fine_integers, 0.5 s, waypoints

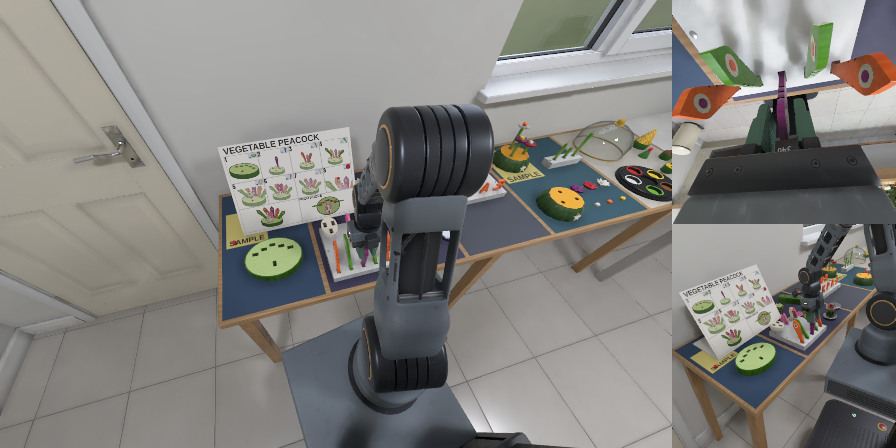R 344 -102 870, -14 2 -99, -14 -99 0, 26. Base. Head -24 52. Camera 9 136 1496, 57 -25 -78, -40 -92 0
34378,-10216,86996,-31151,2208,2222,2564,0,0,0,-4105,8999

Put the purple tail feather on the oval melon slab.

34343,-10156,86736,-31160,2195,2201,764,8,0,4,-4078,8988
